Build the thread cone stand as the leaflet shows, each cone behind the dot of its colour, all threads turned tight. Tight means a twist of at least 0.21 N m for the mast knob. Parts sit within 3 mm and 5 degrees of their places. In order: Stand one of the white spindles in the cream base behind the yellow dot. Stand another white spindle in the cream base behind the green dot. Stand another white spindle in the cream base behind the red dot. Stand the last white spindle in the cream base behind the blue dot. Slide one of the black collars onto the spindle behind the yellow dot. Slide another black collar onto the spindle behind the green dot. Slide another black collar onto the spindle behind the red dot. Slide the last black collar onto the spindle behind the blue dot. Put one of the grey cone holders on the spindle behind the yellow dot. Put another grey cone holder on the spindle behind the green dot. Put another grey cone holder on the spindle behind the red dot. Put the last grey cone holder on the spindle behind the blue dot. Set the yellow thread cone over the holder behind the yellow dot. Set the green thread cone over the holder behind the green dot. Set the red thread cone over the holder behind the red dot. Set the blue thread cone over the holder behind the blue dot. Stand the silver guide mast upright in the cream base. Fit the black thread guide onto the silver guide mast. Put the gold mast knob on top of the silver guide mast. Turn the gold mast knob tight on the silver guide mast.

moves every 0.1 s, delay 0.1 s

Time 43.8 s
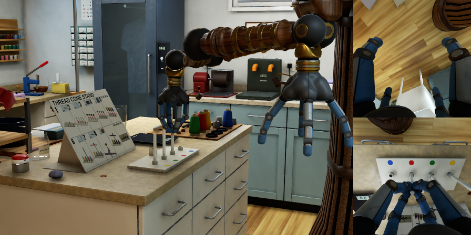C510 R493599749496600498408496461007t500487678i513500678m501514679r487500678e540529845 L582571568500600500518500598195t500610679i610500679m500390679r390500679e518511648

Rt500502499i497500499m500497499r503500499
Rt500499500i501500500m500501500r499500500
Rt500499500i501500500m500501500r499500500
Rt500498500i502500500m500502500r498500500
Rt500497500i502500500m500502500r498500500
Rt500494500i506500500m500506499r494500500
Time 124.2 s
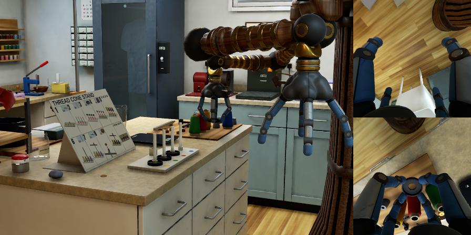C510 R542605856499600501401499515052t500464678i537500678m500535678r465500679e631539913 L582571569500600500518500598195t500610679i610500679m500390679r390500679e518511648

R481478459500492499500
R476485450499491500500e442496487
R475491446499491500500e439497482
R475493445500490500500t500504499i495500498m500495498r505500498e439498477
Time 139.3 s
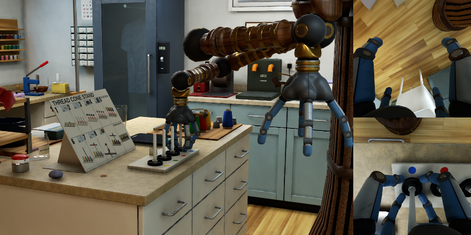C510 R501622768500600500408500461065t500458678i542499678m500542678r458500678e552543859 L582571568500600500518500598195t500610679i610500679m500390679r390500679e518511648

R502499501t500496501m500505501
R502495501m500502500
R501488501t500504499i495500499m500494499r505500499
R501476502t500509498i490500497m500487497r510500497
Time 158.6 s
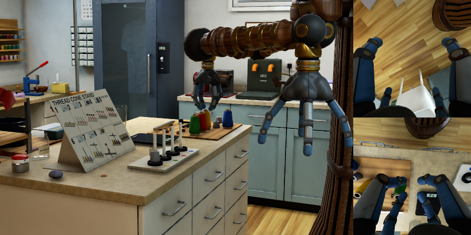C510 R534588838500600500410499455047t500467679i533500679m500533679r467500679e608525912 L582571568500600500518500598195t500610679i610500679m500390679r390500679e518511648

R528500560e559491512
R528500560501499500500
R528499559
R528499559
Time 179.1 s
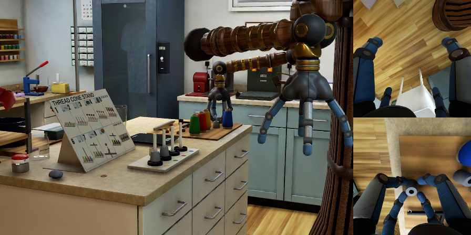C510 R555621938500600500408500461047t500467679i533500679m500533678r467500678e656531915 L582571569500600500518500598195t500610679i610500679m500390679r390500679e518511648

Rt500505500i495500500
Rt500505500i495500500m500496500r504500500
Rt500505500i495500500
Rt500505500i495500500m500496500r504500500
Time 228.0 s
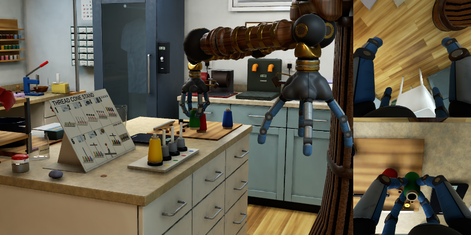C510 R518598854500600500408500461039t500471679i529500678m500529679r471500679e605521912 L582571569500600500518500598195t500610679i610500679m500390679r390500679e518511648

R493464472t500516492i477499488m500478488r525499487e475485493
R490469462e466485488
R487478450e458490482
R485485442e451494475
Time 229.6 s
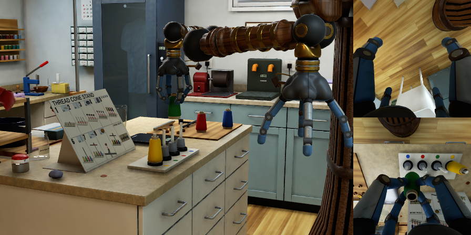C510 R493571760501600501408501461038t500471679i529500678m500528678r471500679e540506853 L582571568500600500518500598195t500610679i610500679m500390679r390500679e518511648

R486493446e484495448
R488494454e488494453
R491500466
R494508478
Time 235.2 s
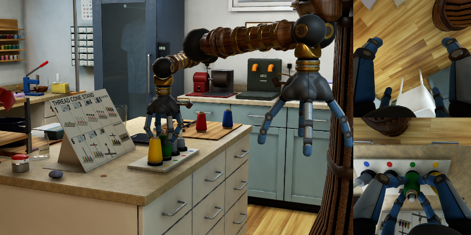C510 R485606729501600501408501461050t500465679i534500679m500534678r466499679e533524821 L582571568500600500518500598195t500610679i610500679m500390679r390500679e518511648

Rt500498500
R502498501r499500500
R501493501
R501487501e498491498
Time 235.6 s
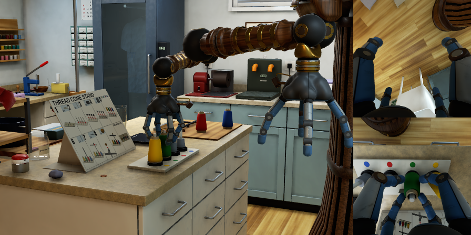C510 R485605729501600501408501461058t500461679i539500679m500539678r460500678e533524821 L582571568500600500518500598195t500610679i610500679m500390679r390500679e518511648

R502476502e497486499
R503467504e497485501
R505468513e499485511
R508475524
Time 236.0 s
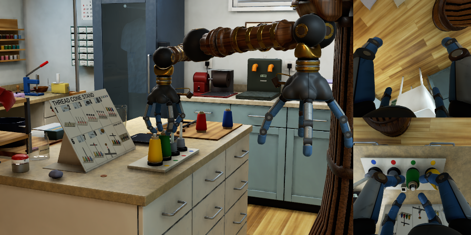C510 R485594730500600501408500461058t500461679i539500679m500539678r460500678e533518823 L582571568500600500518500598195t500610679i610500679m500390679r390500679e518511648

R512485539
R516493551e511500545
R519497559e516500552
R520498562e521501555
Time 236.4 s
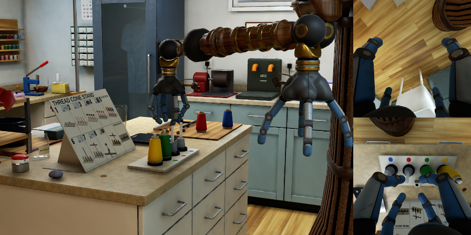C510 R490589749500600500408500461058t500461679i539500679m500539678r461500678e536515840 L582571568500600500518500598195t500610679i610500679m500390679r390500679e518511648

R520498563e524501553
R521498564e528499553
R521498564e532500552
R520498564e534500548
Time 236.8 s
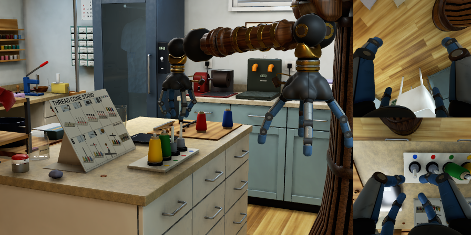C510 R499588776499600500408500461058t500461679i539500679m500539678r461500678e547515865 L582571568500600500518500598195t500610679i610500679m500390679r390500679e518511648

R520498564e537499546
R521498564500500499500e541498545
R521498563e543497542
R520498563e544496538
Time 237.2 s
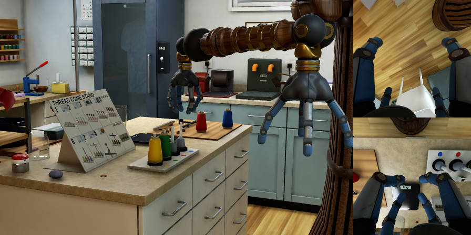C510 R507587804500600500408500461058t500461679i539500679m500539678r461500678e564514888 L582571568500600500518500598195t500610679i610500679m500390679r390500679e518511648

R520498564e546498534
R520498564e547496531
R521498563e548495528
R521498562e548497524
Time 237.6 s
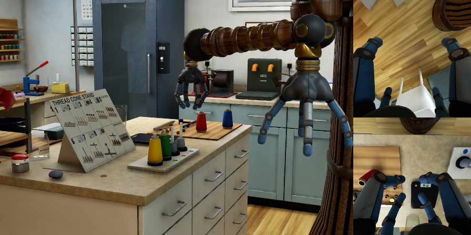C510 R515586832500600500408500461058t500461679i539500679m500539678r461500678e586512905 L582571568500600500518500598195t500610679i610500679m500390679r390500679e518511648

R520497562e548495521
R520498562e546495517
R518498557e541496513
R516499550e534497509
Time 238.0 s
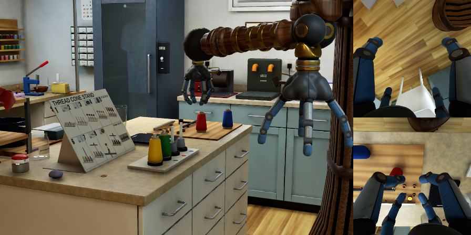C510 R523585859500600499408500461058t500461679i539500679m500539678r461500678e609511915 L582571568500600500518500598195t500610679i610500679m500390679r390500679e518511648

R512505537e525500506
R508511525e515504503
R505513513e507506501
R502511504e499507499
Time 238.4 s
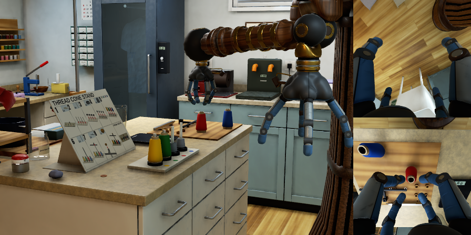C510 R528588874500600499408500461058t500461679i539500679m500539678r461500678e622511918 L582571569500600500518500598195t500610679i610500679m500390679r390500679e518511648

R501507500e497505499
Re498501500
hold
hold
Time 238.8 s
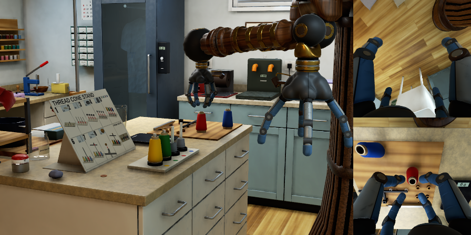C510 R528591875501600500408501461058t500461679i539500679m500539678r461500678e622513918 L582571569500600500518500598195t500610679i610500679m500390679r390500679e518511648

hold
hold
R501500499
R501500498
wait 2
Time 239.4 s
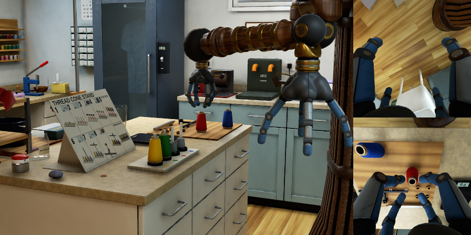C510 R528591874501600500408501461058t500461679i539500679m500539678r461500678e622513918 L582571569500600500518500598195t500610679i610500679m500390679r390500679e518511648

R501499500
hold
R501501500
R501506500
R501514500
R501522500
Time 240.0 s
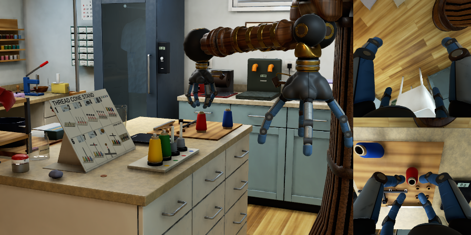C510 R528592874501600500408501461058t500461679i539500679m500539678r461500678e622513918 L582571569500600500518500598195t500610679i610500679m500390679r390500679e518511648

R502527500
R502528500e498514497
R501523499e498510498
R501515499
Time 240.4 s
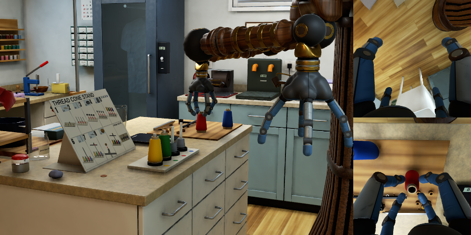C510 R528604874501600500408501461058t500461679i539500679m500539678r461500678e622520917 L582571569500600500518500598195t500610679i610500679m500390679r390500679e518511648

R501508500
hold
hold
Rt500503500i497500500m500498500r502500500
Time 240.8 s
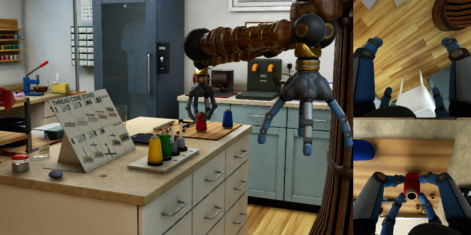C510 R528608874501600500408501461058t500461679i539500679m500539678r461500678e622522917 L582571569500600500518500598195t500610679i610500679m500390679r390500679e518511648

Rt500505500i495500500m500496500r504500500
Rt500505500i495500500
Rt500505500i495500500m500496500r504500500
Rt500505500i495500500m500496500r504500500
Rt500505500i495500500m500496500r504500500
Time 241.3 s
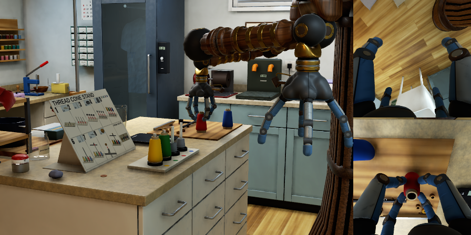C510 R528608874501600500408501461048t500467679i534500679m500535678r464500678e622522917 L582571569500600500518500598195t500610679i610500679m500390679r390500679e518511648

Rt500499500i495500500m500496500r504500500
Rt500499500i499500500m500496501r504500501
R501500500m500495500r504500500
Rt500504498i494500497m501496498r503501498
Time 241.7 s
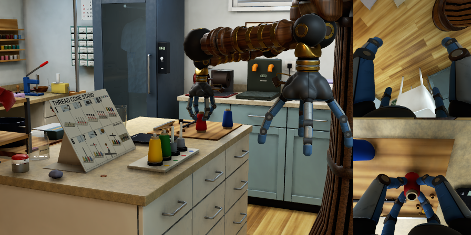C510 R528608874501600500408501461043t500468679i530500680m499531679r469499679e622522917 L582571569500600500518500598195t500610679i610500679m500390679r390500679e518511648

Rt500510496i485500493m500489494r511501494
Rt500516493i477501489m500481490r520501490
Rt500516492i475501487m500478488r522500488
Ri476500488r522500489
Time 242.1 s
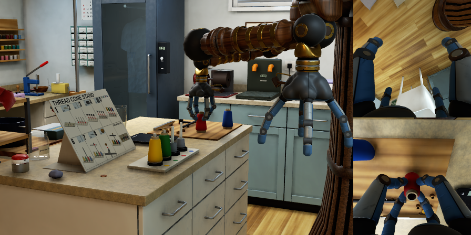C510 R528608874501600500408501461039t500471678i529500679m500529678r470500678e622522917 L582571569500600500518500598195t500610679i610500679m500390679r390500679e518511648

Rr521500489
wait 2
R501494500
R501488499
R500478496
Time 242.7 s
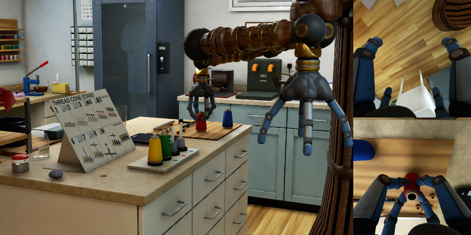C510 R528607874501600500408501461038t500471678i528500678m499529678r471500678e622522917 L582571569500600500518500598195t500610679i610500679m500390679r390500679e518511648

R499471492
R495473480e484487499
R491479468e474490496
R488482455e464494492
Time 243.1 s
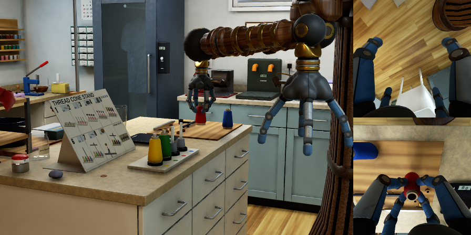C510 R527597870500600500408500461038t500471678i528500678m499529678r471500678e619517917 L582571569500600500518500598195t500610679i610500679m500390679r390500679e518511648

R485485446e458497489
R484486443e452499484
R485486442e452498482
R485486442e452498479
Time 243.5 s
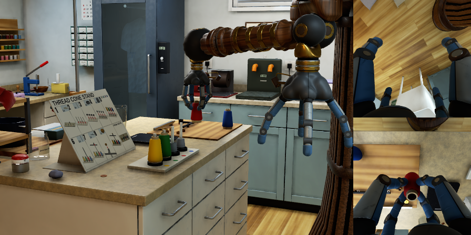C510 R520590847501600501408501461038t500471678i528500678m499529678r471500678e602514912 L582571569500600500518500598195t500610679i610500679m500390679r390500679e518511648

R484486443e451499475
R484486443e451496472
R485486442e452495469
R485485442e454496466
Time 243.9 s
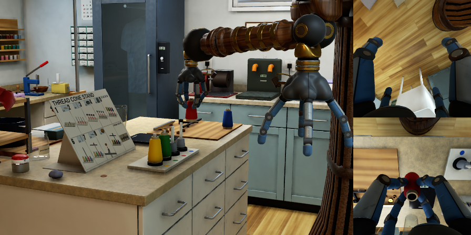C510 R512584818501600501408501461038t500471678i528500678m499529678r471500678e575512897 L582571568500600500518500598195t500610679i610500679m500390679r390500679e518511648

R485486443e455496462
R484486443e458495461
R484486443e460495458
R485485443i476501488m500478489r521500490e463495456
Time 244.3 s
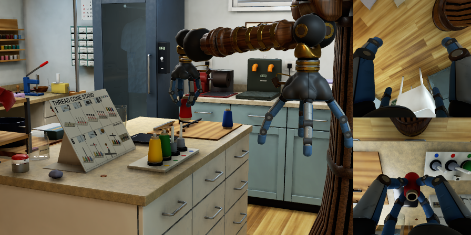C510 R506578795501600501408501461038t500471678i528500678m499529678r471500678e560510884 L582571568500600500518500598195t500610679i610500679m500390679r390500679e518511648

R485485444499500501500e466494454
R485486444e468493451
R486486445e471491450
R487487451
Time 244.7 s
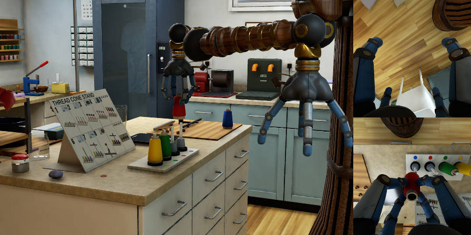C510 R499572770501600500408501461038t500471678i528500679m499529678r470500678e545506863 L582571568500600500518500598195t500610679i610500679m500390679r390500679e518511648

R489490460
R493499472
R496507482
R499511492
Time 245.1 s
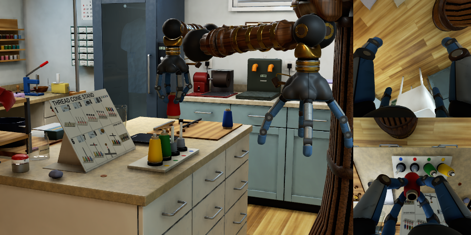C510 R494569751501600500408501461038t500471678i528500679m499529678r470500678e537505846 L582571568500600500518500598195t500610679i610500679m500390679r390500679e518511648

R500510498e499505496
R501506501e499502497
Re499500498
hold
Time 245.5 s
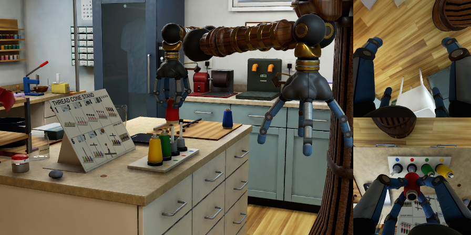C510 R493573748501600500408501461038t500471678i528500679m499529678r470500678e536506843 L582571568500600500518500598195t500610679i610500679m500390679r390500679e518511648

hold
hold
hold
hold
R502499502
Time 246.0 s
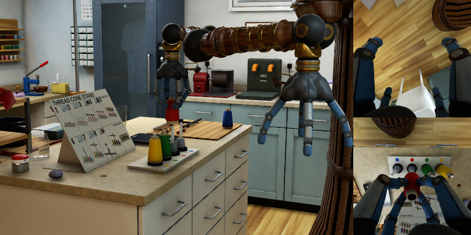C510 R493573748500600500408500461038t500471678i528500679m499529678r470500678e536506844 L582571568500600500518500598195t500610679i610500679m500390679r390500679e518511648

hold
hold
hold
R501503501
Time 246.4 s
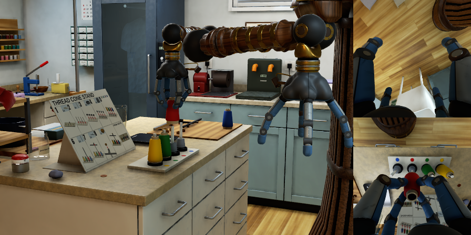C510 R493573749500600500408500461038t500471678i528500679m499529678r470500678e536506844 L582571568500600500518500598195t500610679i610500679m500390679r390500679e518511648

R502509500
R502517500
R502526501
R501535501e501519496
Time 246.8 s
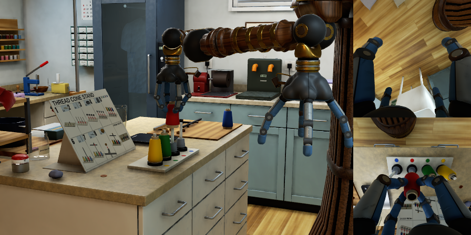C510 R493579748500600500408500461038t500471678i528500679m499529678r470500678e536509844 L582571568500600500518500598195t500610679i610500679m500390679r390500679e518511648

R501539501e502520497
R502536501i476500487r520501490e502519497
R502529501499500500500e502517498
R501518501
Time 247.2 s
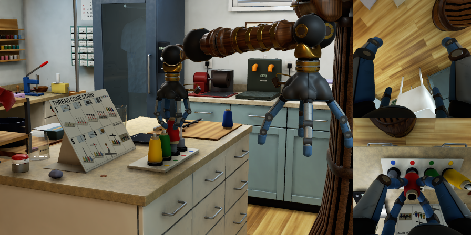C510 R493596748501600500408501461038t500471678i528500678m499529678r470500678e537518843 L582571568500600500518500598195t500610679i610500679m500390679r390500679e518511648

R502511501
R501505501
hold
hold
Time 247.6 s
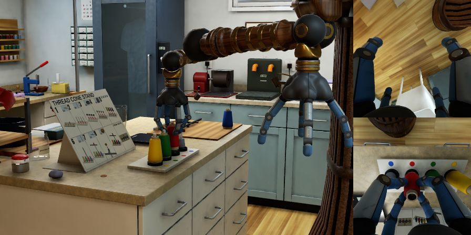C510 R493601748501600499408500461038t500471678i528500678m499529678r470500678e538521843 L582571568500600500518500598195t500610679i610500679m500390679r390500679e518511648

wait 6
R502502501
R502505501501500501500
R502507501
R502508500
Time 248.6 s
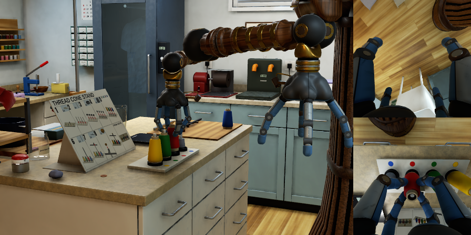C510 R493602749500600500408500461038t500471678i528500678m499529678r470500678e538522843 L582571568500600500518500598195t500610679i610500679m500390679r390500679e518511648

R502508500
R501506501
R501503501
hold
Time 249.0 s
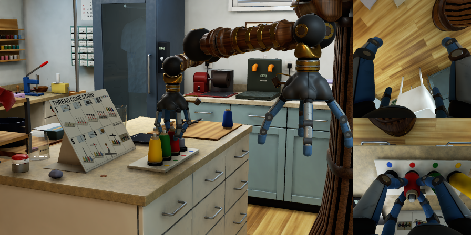C510 R493606748500600500408500461038t500471678i528500678m499529678r470500678e538524842 L582571568500600500518500598195t500610679i610500679m500390679r390500679e518511648

hold
Rt500508497i487500494m500489495r511501496
Rt500499500i499500500m500499500r501500500
Ri501500500m500501500r499500500
Rt500499500i501500500m500501500r499500500
Rt500498499i502500499m500502499r498500499
Rt500498500i502500500m500502500r498500500
Rt500492500i510500500m501508500r492500500
Ri509500500
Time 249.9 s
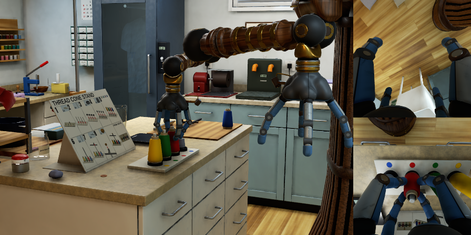C510 R493606748500600500408500461045t500468678i531500678m499532678r467500678e538524842 L582571568500600500518500598195t500610679i610500679m500390679r390500679e518511648

Ri506500500r495500500
hold
R501496501
R501491501
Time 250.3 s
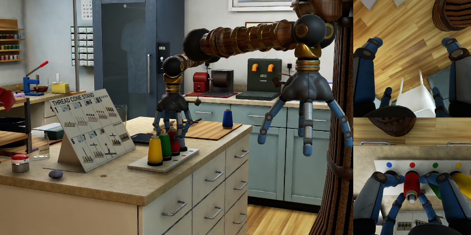C510 R493606748500600500408500461059t500461678i539500679m500539678r461500678e538524842 L582571568500600500518500598195t500610679i610500679m500390679r390500679e518511648

R501481501e498489500
R502470502e497483501
R505467508e499484506
R509472517e504487517
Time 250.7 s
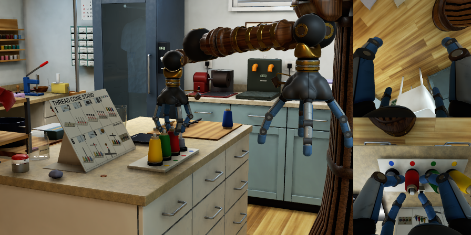C510 R493598749500600500408500461059t500461678i539500679m500539678r461500678e538519844 L582571568500600500518500598195t500610679i610500679m500390679r390500679e518511648

R515480529e509492526
R521489542e517497539
R525495551e524499548
R528498557e529500550
